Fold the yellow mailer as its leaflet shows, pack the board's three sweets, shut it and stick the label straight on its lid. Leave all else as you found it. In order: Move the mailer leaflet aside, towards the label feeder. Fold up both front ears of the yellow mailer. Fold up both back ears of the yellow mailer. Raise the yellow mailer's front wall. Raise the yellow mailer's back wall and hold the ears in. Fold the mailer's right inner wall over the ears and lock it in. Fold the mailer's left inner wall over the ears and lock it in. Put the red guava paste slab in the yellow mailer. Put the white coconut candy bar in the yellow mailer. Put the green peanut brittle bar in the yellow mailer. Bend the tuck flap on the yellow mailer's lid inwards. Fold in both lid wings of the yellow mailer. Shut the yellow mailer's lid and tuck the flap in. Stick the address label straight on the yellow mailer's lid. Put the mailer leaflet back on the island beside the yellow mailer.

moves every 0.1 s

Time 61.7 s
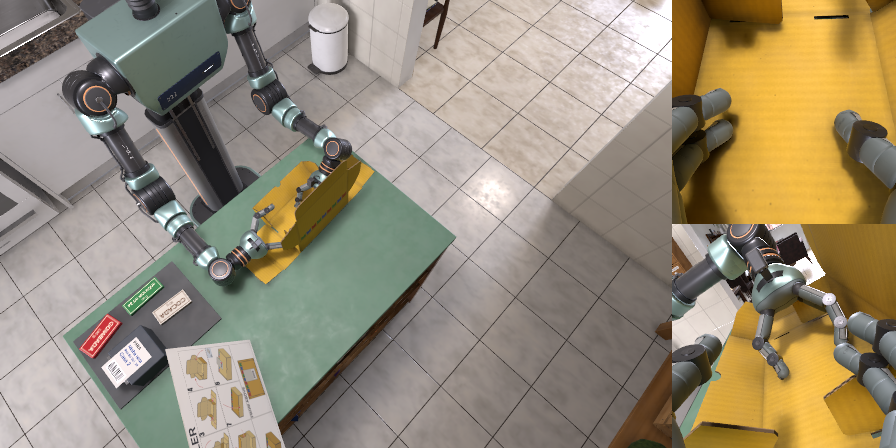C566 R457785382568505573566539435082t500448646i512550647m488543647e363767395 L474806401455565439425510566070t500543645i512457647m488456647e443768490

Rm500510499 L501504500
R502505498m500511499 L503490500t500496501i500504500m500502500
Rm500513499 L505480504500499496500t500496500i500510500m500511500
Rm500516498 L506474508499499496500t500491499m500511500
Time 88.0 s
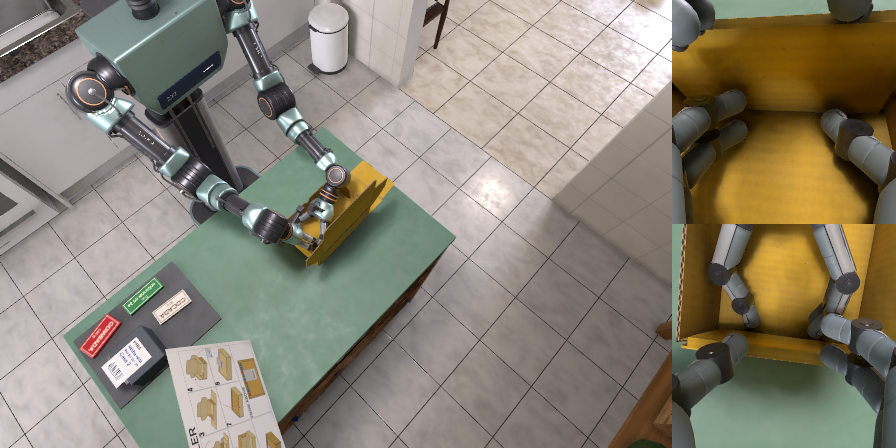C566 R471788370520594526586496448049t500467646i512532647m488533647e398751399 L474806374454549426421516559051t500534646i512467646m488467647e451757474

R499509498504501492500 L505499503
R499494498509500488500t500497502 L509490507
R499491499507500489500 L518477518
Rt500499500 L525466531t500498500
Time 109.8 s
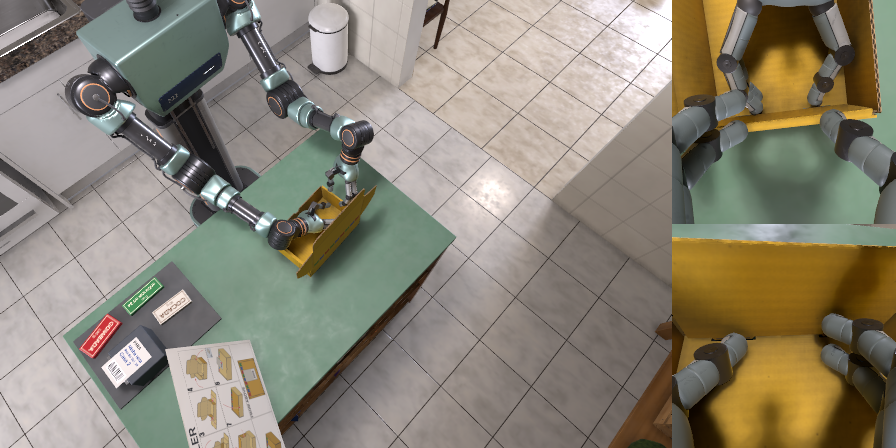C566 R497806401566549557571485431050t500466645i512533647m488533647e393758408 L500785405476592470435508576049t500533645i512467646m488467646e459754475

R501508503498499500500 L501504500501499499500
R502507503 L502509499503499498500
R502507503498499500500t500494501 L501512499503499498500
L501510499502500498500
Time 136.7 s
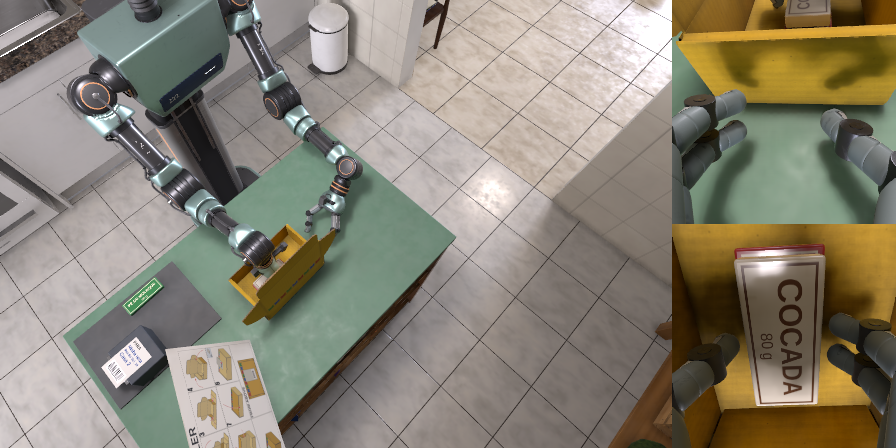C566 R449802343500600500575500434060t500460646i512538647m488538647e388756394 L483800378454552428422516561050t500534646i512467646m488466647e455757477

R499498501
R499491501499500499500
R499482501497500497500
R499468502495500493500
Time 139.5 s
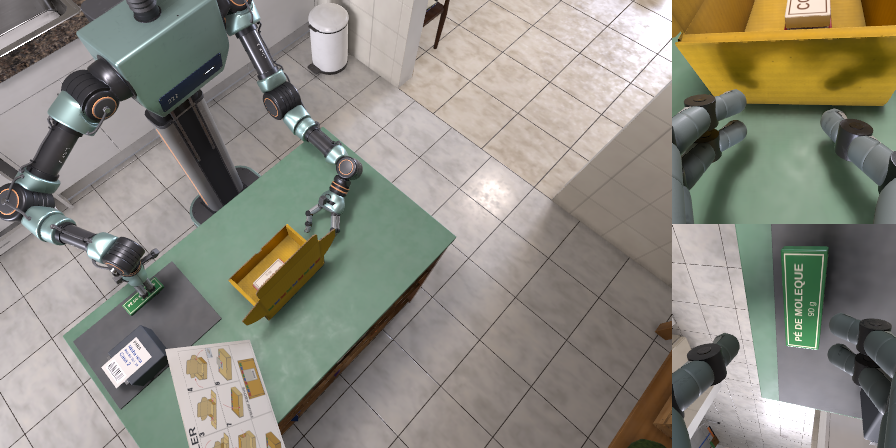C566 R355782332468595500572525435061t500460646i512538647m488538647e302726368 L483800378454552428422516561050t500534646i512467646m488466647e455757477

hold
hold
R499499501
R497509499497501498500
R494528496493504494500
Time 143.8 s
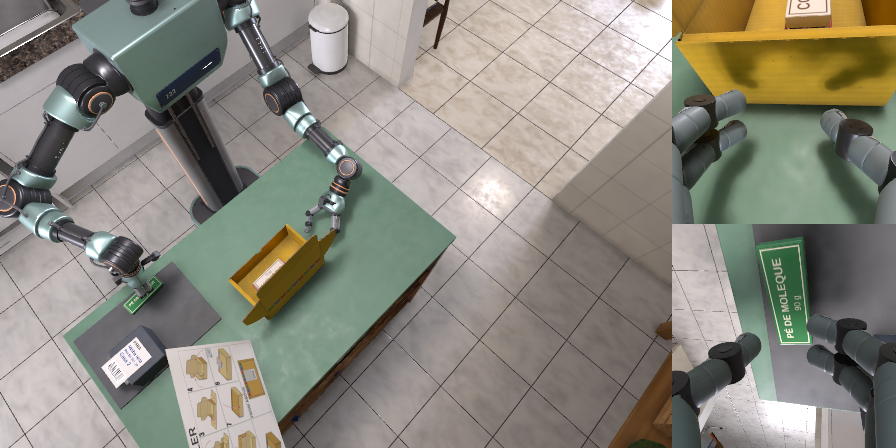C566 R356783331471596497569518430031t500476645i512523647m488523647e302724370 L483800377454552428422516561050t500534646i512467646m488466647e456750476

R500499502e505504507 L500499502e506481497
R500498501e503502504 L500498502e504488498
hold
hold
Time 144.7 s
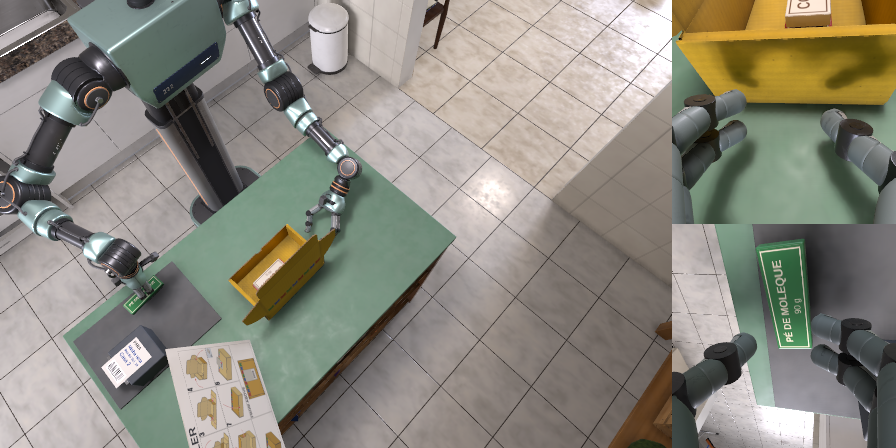C566 R355785330474597499571518432042t500470645i512529647m488529647e301720371 L483800378454552428422516561050t500534646i512467646m488466647e458745476

R492510499504499493500
R493511499504498493500
R493511499504498493500
R492510499505498493500
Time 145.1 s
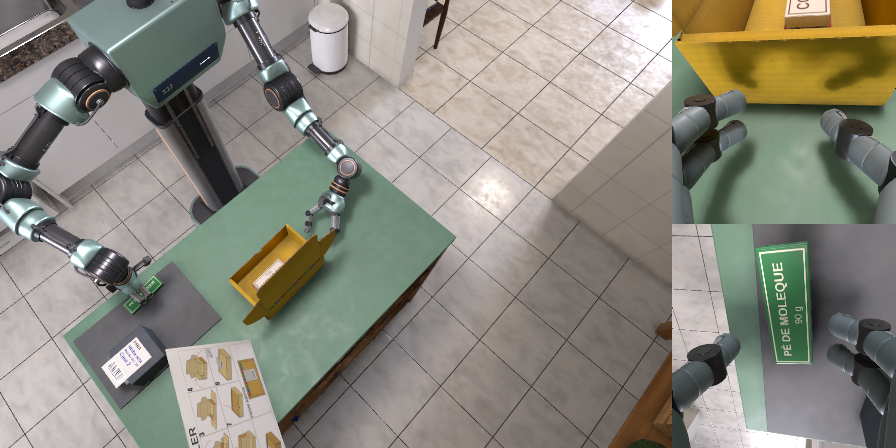C566 R352790329484599505574515435060t500461645i512538647m488538647e297710369 L483800378454552428422516561050t500534646i512467646m488466647e458745476

R492511499504499493500
R494521500500499493500
R497529501495500492500
R499529503494500493500
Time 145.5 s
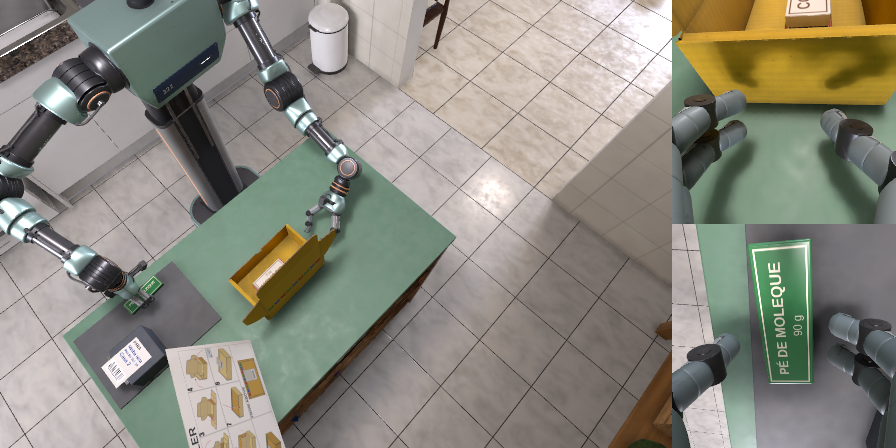C566 R350799329494600505576508436060t500461645i512538647m488538647e295707369 L483800378454552428422516561050t500534646i512467646m488466647e458745476

R499520502495500495500
R500511502497500497500
R499505502498500498500
R499501501
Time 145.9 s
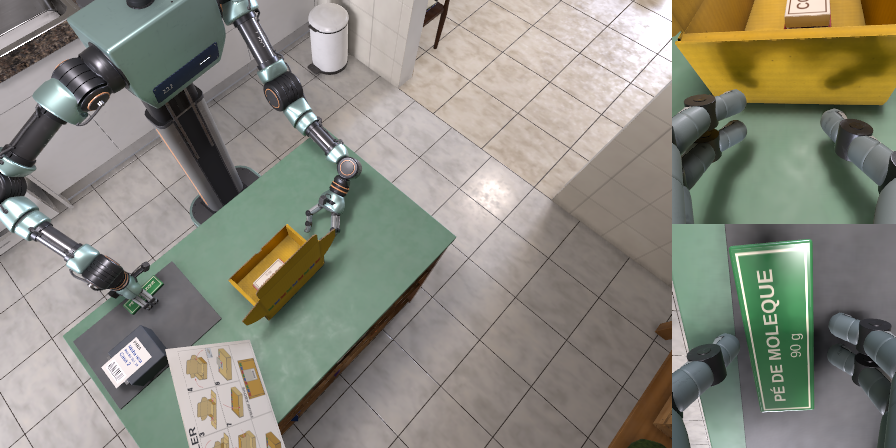C566 R350805329499600500577501436060t500461645i512538647m488538647e294710372 L483800378454552428422516561050t500534646i512467646m488466647e458745476

hold
hold
Rt500504500i500496500m500496500
Rt500512500i500488500m500488500
Rm500488500
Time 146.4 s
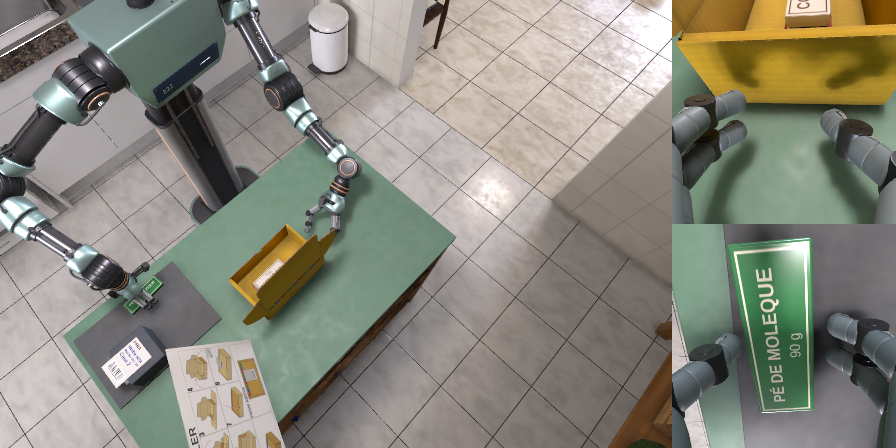C566 R350805329500600500577500436053t500464645i512535647m488535647e294710372 L483800378454552428422516561050t500534646i512467646m488466647e458745476

Ri500492500m500492500
Ri500497499m500497499
Rt500507499i500496499m500495499
Rt500510497i500493498m500493498
hold
Rt500510497i500491498m500491498
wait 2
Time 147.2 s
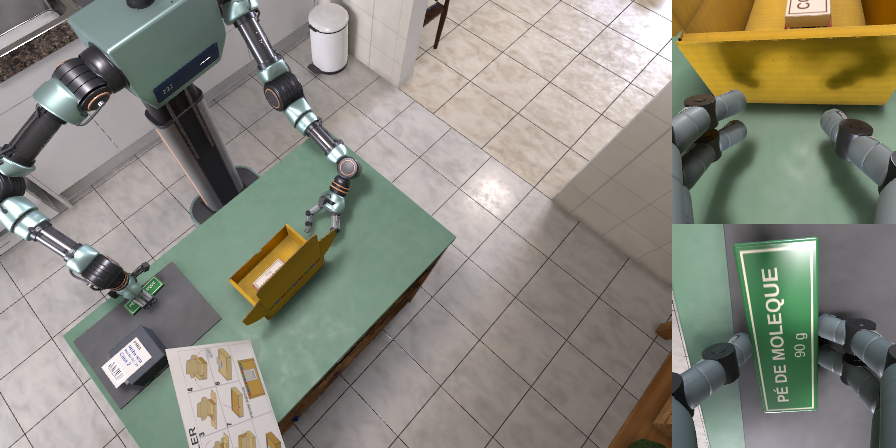C566 R350805329500600500577500436040t500471645i512528646m488529647e294710372 L483800378454552428422516561050t500534646i512467646m488466647e458745476

R500493502501500501500
R500485502502500503500
R501471501505500506500
R501460501508500509500
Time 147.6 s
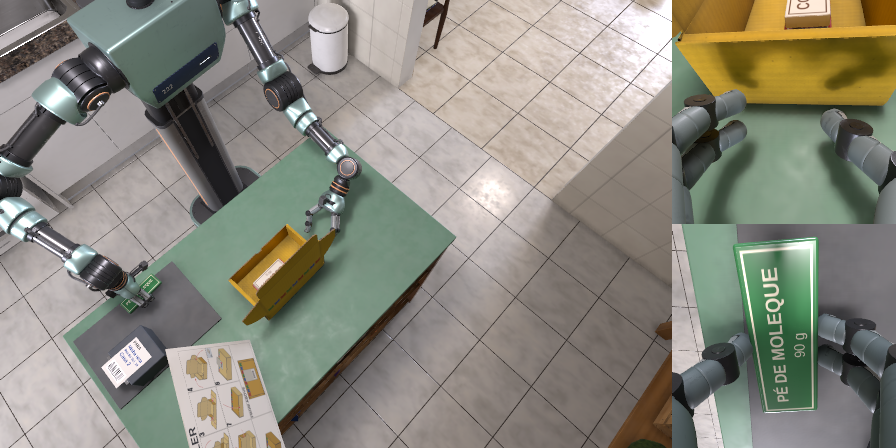C566 R350798329494600505576508436040t500471645i512528646m488529647e295707369 L483800378454552428422516561050t500534646i512467646m488466647e458745476

R501454501509500510500
R503456502508500509500
R518471504501500503500
R535488508495500495500
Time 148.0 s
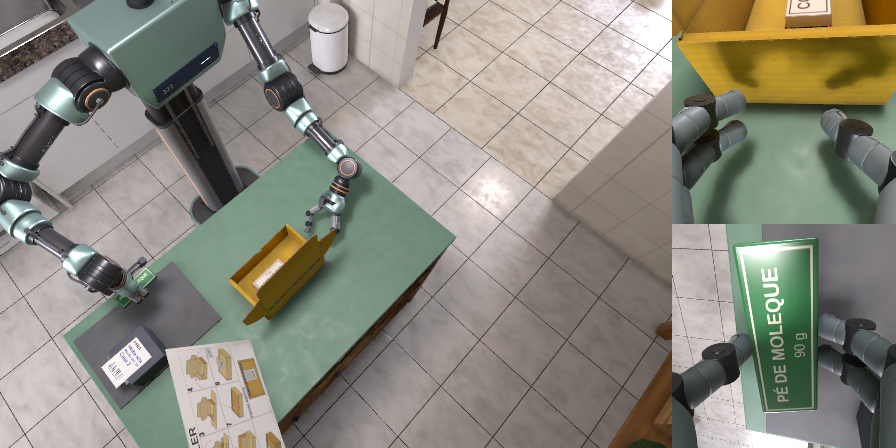C566 R355784329486598511575518437040t500471645i512528646m488529647e299710367 L483800378454552428422516561050t500534646i512467646m488466647e458745476

R544497510492500491500
R546499510491500491500
R548499510491501491500
R548499510492501491500
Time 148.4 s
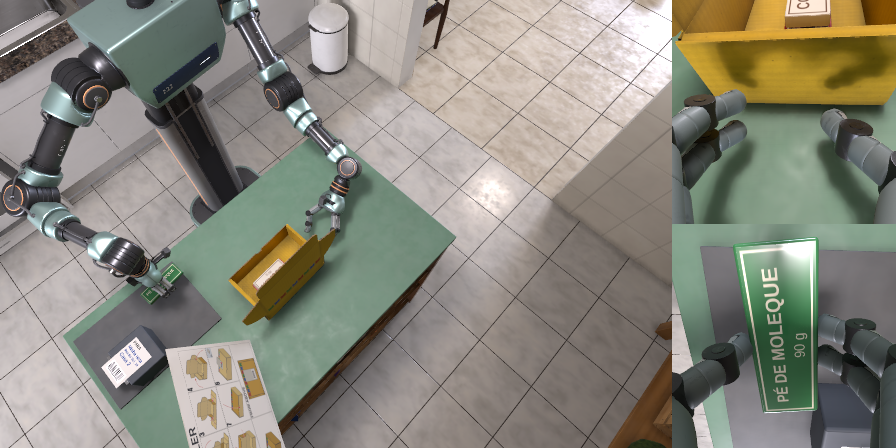C566 R375784332499600500576501435040t500471645i512528646m488529647e305726372 L483800378454552428422516561050t500534646i512467646m488466647e458745476

R547498509493500492500
R547498509494500494500
R547499509495501495500
R547499509496501496500
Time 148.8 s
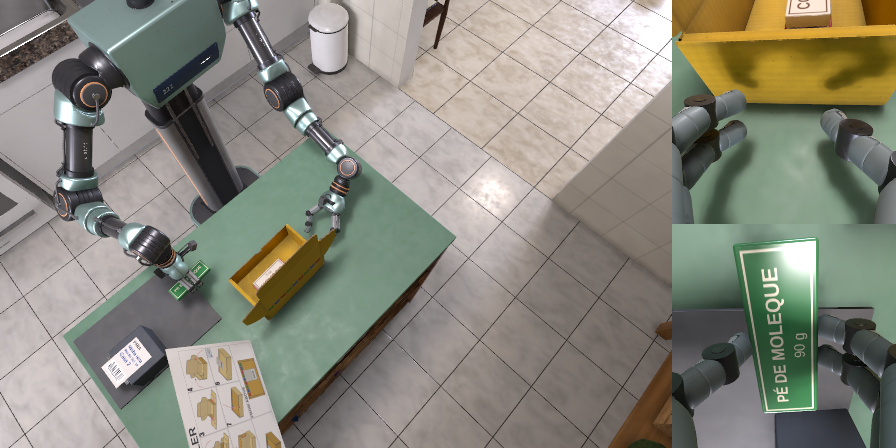C566 R394784335507599492575489435040t500471645i512528646m488529647e322746379 L483800378454552428422516561050t500534646i512467646m488466647e458745476

R547499509497500497500
R548498509498500498500
R548498509
R548498508501501501500
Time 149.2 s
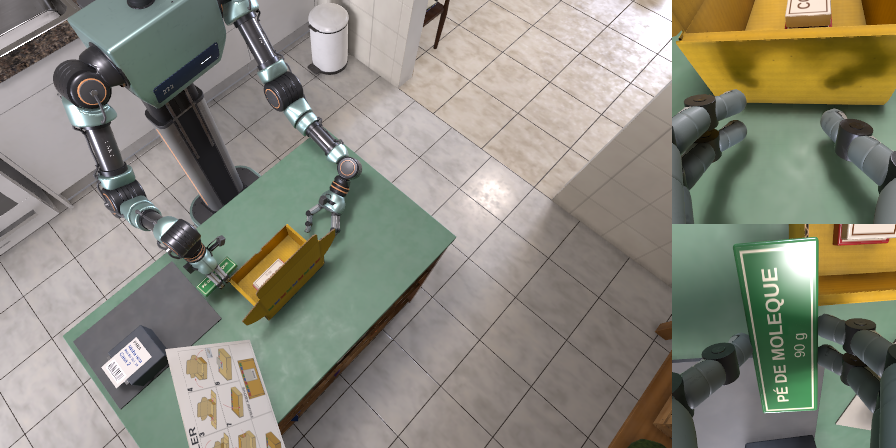C566 R414784338509599490575486435040t500471645i512528646m488529647e347756388 L483800378454552428422516561050t500534646i512467646m488466647e457745476

R548499508502501502500
R548498508502500503500
R547498508503500503500
R548498508504500503500
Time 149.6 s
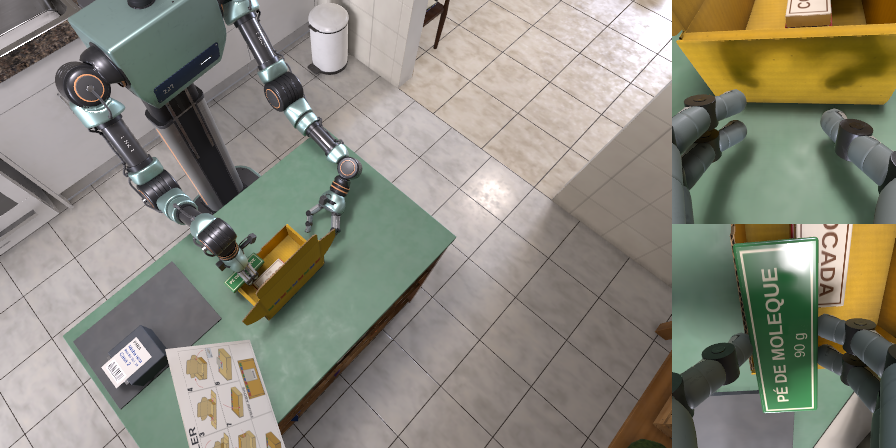C566 R434784341505600495575493434040t500471645i512528646m488529647e372754393 L483800378454552428422516561050t500534646i512467646m488466647e457746476

R547499507504501504500
R544501507504501504500
R528512505503500503500
R511525503
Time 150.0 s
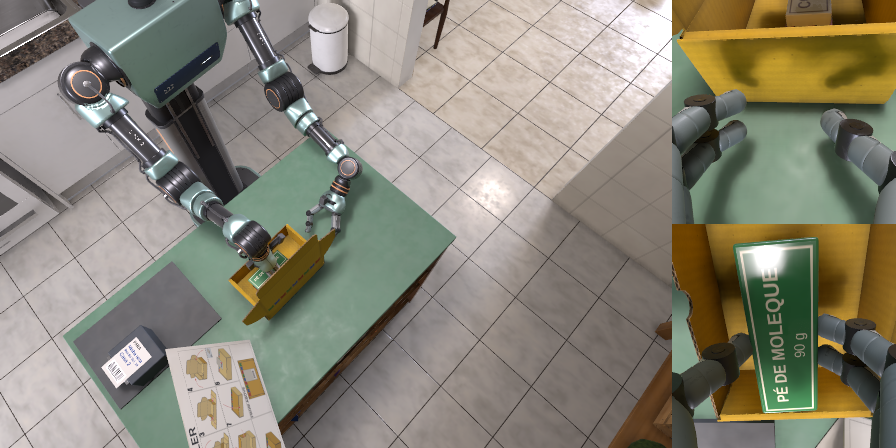C566 R449787343499600500575501434040t500471645i512528646m488529647e389745393 L483800378454552428422516561050t500534646i512467646m488466647e457746476

R498528501 L498498501
R497523500
R498517500
R499513501
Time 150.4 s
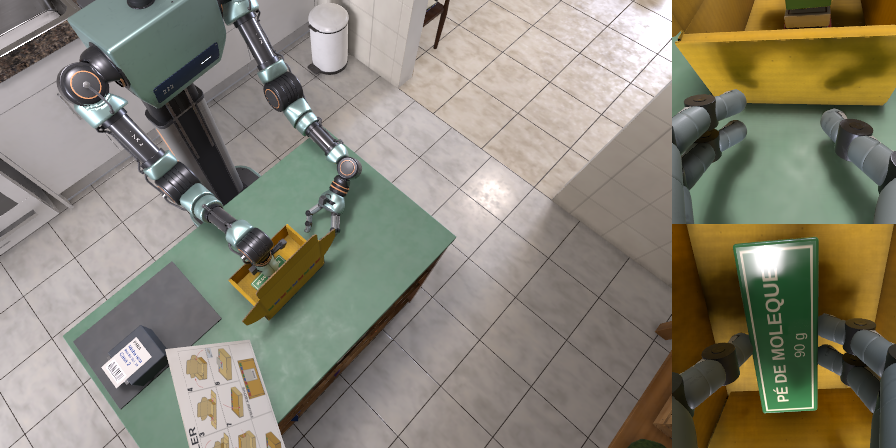C566 R449797343500600500575500434040t500471645i512528646m488529647e388747394 L483800378454552428422516561050t500534646i512467646m488466647e457746476

R499508501
R499505501
hold
hold
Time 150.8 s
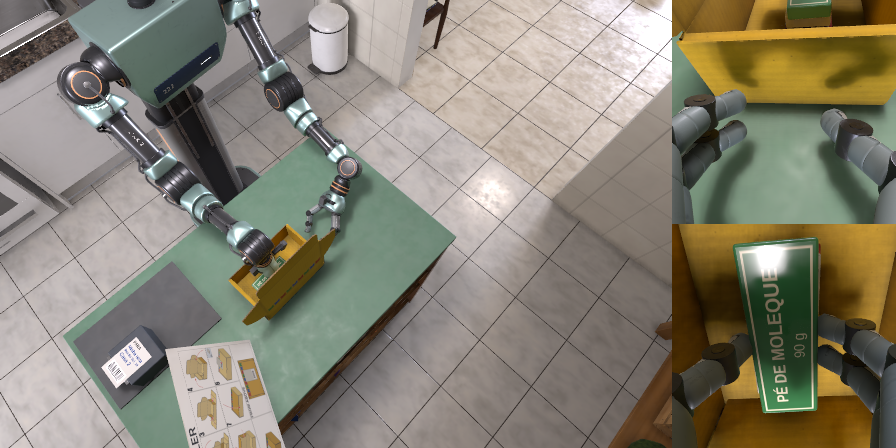C566 R449799343500600500575500434040t500471645i512528646m488529646e388747394 L483800378454552428422516561050t500534646i512467646m488466647e457746476

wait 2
Rt500505499i500496499m500496499
Rt500501500i500500501m500500501
Rt500498500i500502500m500502500
Rt500497500i500503500m500503500
Rt500496500i500504500m500504500
Rt500494500i500505500m500505500
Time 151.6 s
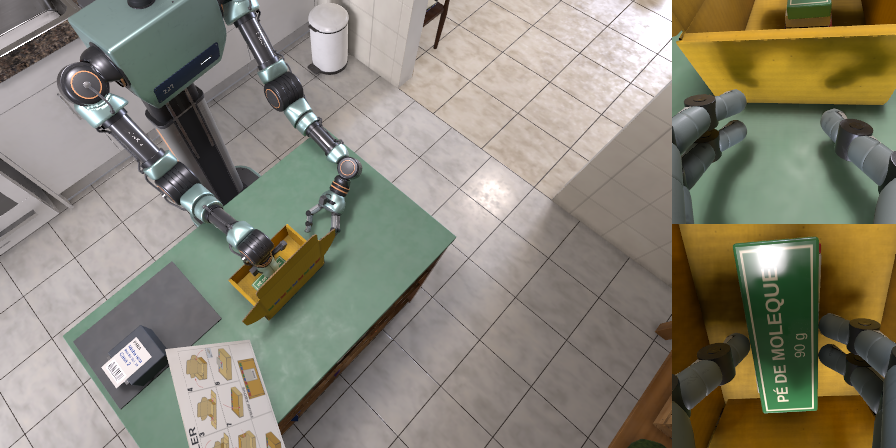C566 R449799343500600500575500434048t500467645i512532647m488532647e388747394 L483800378454552428422516561050t500534646i512467646m488466647e457746476

Ri500505500
hold
hold
hold
R499495501t500508500i500491500m500491500 L503494503501501499500t500495500i500508500m500508500
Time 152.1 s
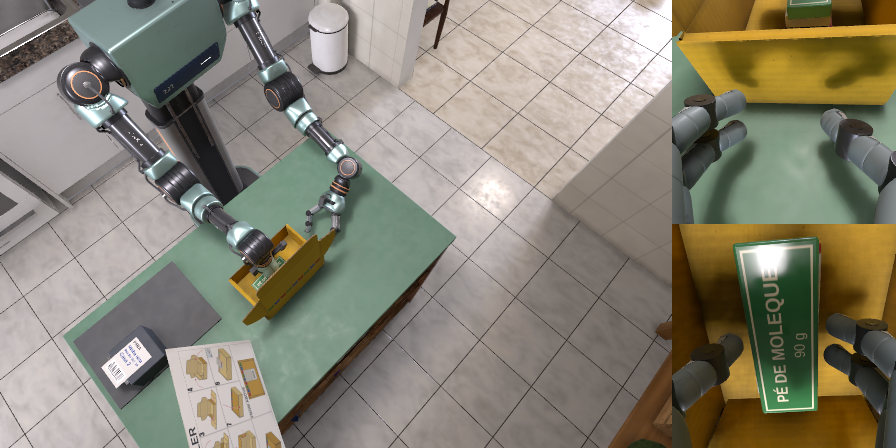C566 R449799343500600500575500434055t500463645i512536647m488535647e388747394 L483800378454552428422516561050t500534646i512467646m488467647e457746476

R499488501t500512500i500488500m500488500 L511486505502502496500i500510500m500511500
R499477501t500502500i500499500m500499500 L518479507503502494500t500495500i500505500m500505500
R500466501t500509498i500493498m500492498 L519478508504502494500t500494500i500505500m500505500
R500464501t500505498i500496498m500496498 L519477509504502494500t500494500
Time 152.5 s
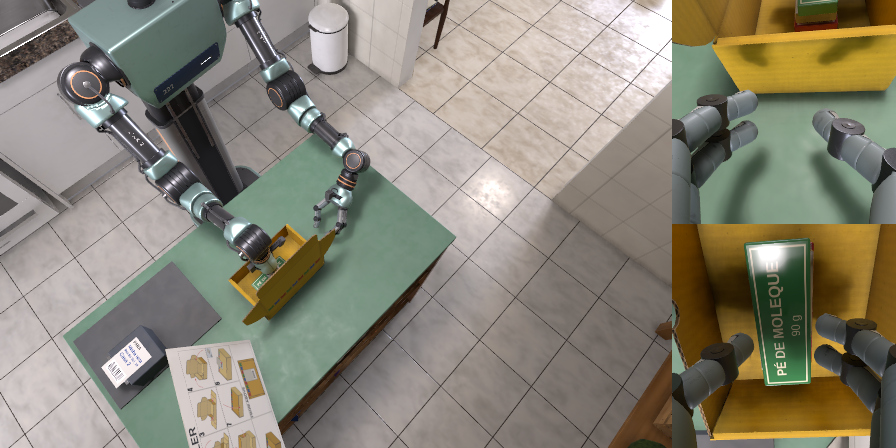C566 R449789343500600500575500434038t500473645i512528646m488527646e388746394 L490793380456559432425519564035t500527646i512475646m488475647e459745476

R499473501t500500499i500501500m500501500 L519477510505502493500t500492498i500506499m500507499
R502483505499498497500t500489501i500510501m500510501 L518478511505502493500t500498500i500501500m500502500
R508487510498494491500t500486502i500513501m500513501 L518478510505501494500
R513487515498490487500 L518478510505500494500
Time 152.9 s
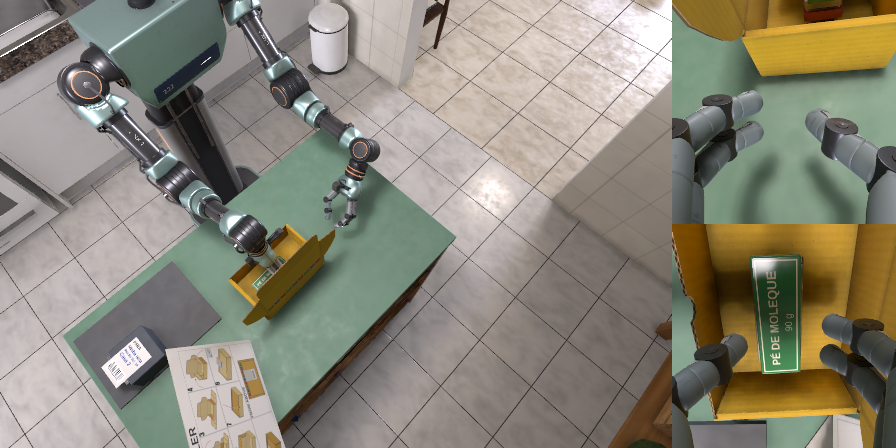C566 R451782345508600498578493438053t500464645i512535646m488534647e388747395 L498785384461567437428521566029t500524646i512478646m488478646e462743476

R514485517497489486500i500505500 L518478511505500494500
R515482517496489485500t500498500 L518479513505499494500m500499500
R515481516496489485500 L517479513506499494500
R515480515496489486500 L516479513506498494500
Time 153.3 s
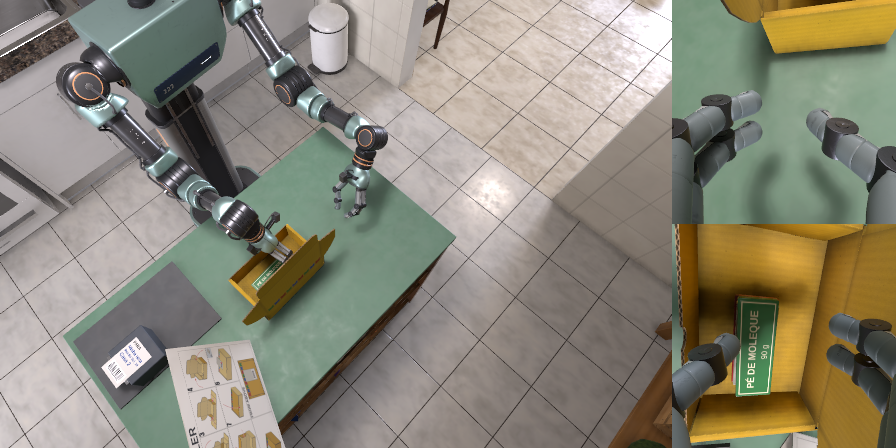C566 R458775352529596496583473451059t500461646i512538646m488537646e386751400 L506776389468575442429522567030t500524646i512477646m488477646e465741477

R515479515496490486500 L516478512505498494500
R515478515496490485500 L516479513505497494500
R516476514495490485500 L516478514505497494500
R516474513494490485500 L516478515506497494500
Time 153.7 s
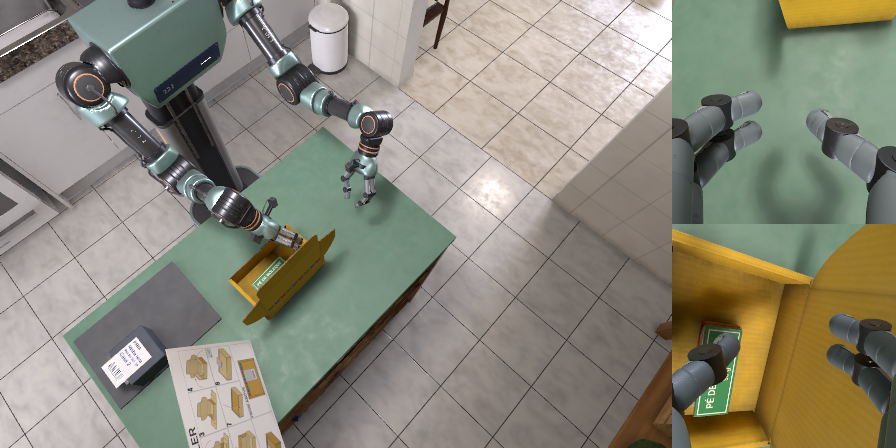C566 R465765357548588495582453466060t500461646i512538646m488538646e384754405 L513768394477581447428523566030t500524646i512477646m488477646e468739477

R515473512494491485500 L514479515506496495500
R515471512494491485500 L514478514505496495500
R515469510494491485500 L514478515505495495500
R514469510493491485500 L514478515505495494500
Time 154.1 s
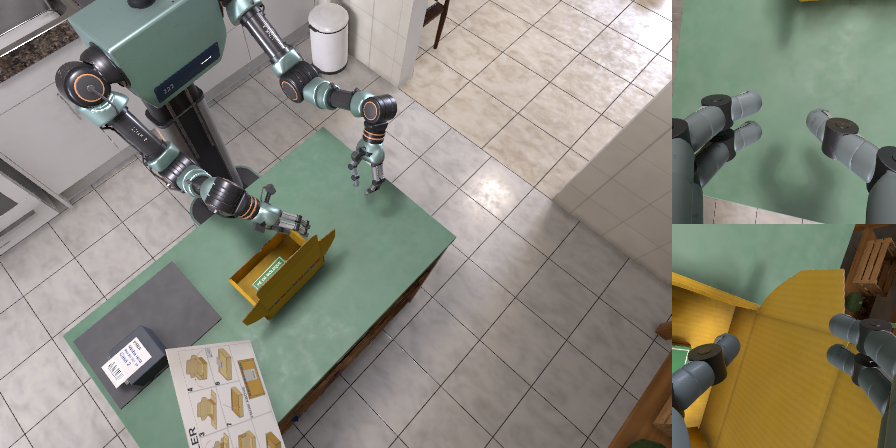C566 R472754361566575495573435481060t500461646i512538646m488538646e384755408 L520760400486586452426523563030t500524646i512477646m488477646e471737477

R513469509493492485500 L512479516505495495500
R513467510493492484500 L511478516505495495500
R511466509493493484500 L511478516504494495500
R508473507494495488500 L509482512503495496500
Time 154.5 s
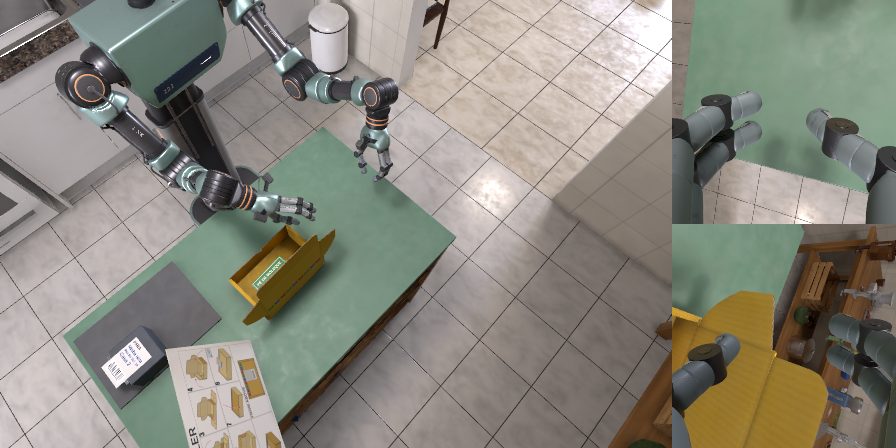C566 R478740365581559496559419495060t500461646i512538646m488538646e384755410 L525752407496590456423525559030t500524646i512477646m488477646e473735478

R503484504496497493500 L504490507502497498500
hold
R499500500500500500500
hold
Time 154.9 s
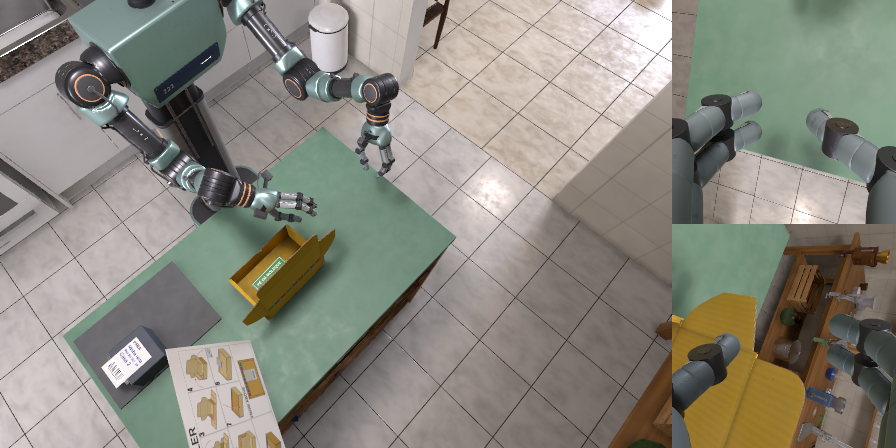C566 R479738366583556496556417498060t500461646i512538646m488538646e384755410 L526750408498591458422525558030t500524646i512477646m488477646e473735478

hold
hold
hold
L498499500
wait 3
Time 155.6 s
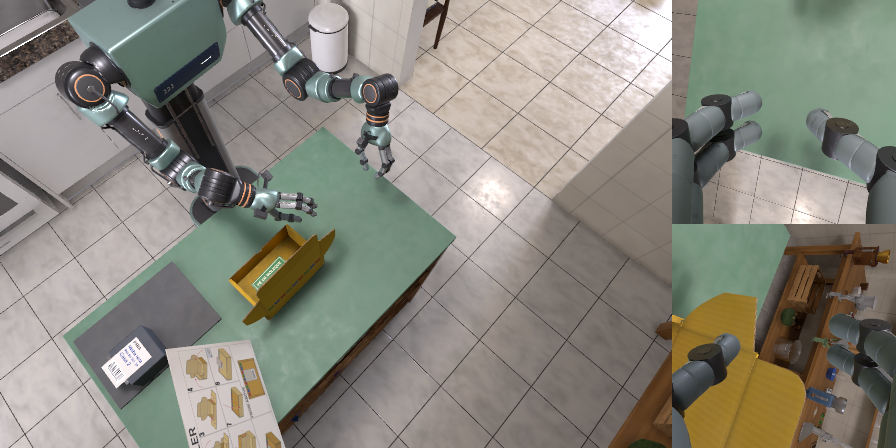C566 R479738366583556496556417498060t500461646i512538646m488538646e385755410 L526750407497591458422525558030t500524646i512477646m488477646e473735478

B500496500
B501486499
B501471498
B502456497
